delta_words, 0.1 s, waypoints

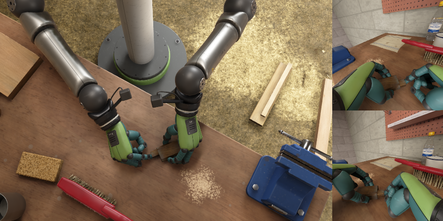R -35 874 101, 69 70 -20, -2 -26 -96, 0, tips 21 44 80, 17 50 125, 6 44 74, -10 40 66, -22 39 60. L 23 865 115, -43 86 -27, -46 5 89, 34, tips 12 -23 124, 24 -72 125, 7 -73 126, -10 -43 56, -22 -42 51. Camera 1766, 2 97 26, 100 -2 0

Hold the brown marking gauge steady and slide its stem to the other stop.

R right 11 away 4 tipaway 0t501502501i501495499m500500500r500500500l500500501 L left 5 down 3 tipaway 0 close 14t505464486i497519495m499520492r500500500l500500500
